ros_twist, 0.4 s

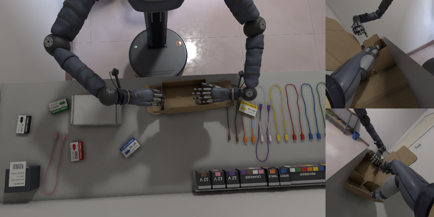R 538 -66 959, 0 33 -95, 0 95 33, 76, tips 15 1 125, 21 91 125, 4 93 125, -12 95 122, -28 96 107. L 511 225 808, -17 -48 -86, 0 87 -49, 30, tips 55 -103 75, 26 -143 97, 4 -153 102, -18 -145 98, -40 -124 84. Base. Camera 712 -42 1778, -14 2 -99, 9 100 1

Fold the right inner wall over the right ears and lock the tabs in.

right_twist: {linear: {x: 0.008, y: -0.088, z: -0.027}, angular: {x: 0.27, y: 0.00, z: 0.00}}
right_gripper: {position: 0.056}
right_thumb: {thumb_x: 0.000, thumb_y: 0.021, thumb_z: 0.000}
right_index: {index_x: 0.000, index_y: -0.014, index_z: 0.000}
right_middle: {middle_x: 0.000, middle_y: -0.015, middle_z: 0.000}
right_ring: {ring_x: 0.000, ring_y: -0.017, ring_z: 0.000}
right_little: {little_x: 0.000, little_y: -0.019, little_z: 0.003}
left_twist: {linear: {x: 0.000, y: 0.000, z: 0.000}, angular: {x: 0.00, y: 0.00, z: 0.00}}
left_gripper: {position: 0.034}
left_thumb: {thumb_x: 0.000, thumb_y: 0.000, thumb_z: 0.000}
left_index: {index_x: 0.000, index_y: 0.000, index_z: 0.000}
left_middle: {middle_x: 0.000, middle_y: 0.000, middle_z: 0.000}
left_ring: {ring_x: 0.000, ring_y: 0.000, ring_z: 0.000}
left_little: {little_x: 0.002, little_y: 0.003, little_z: 0.000}
cmd_vel: {linear: {x: 0.000, y: 0.000}, angular: {z: 0.000}}
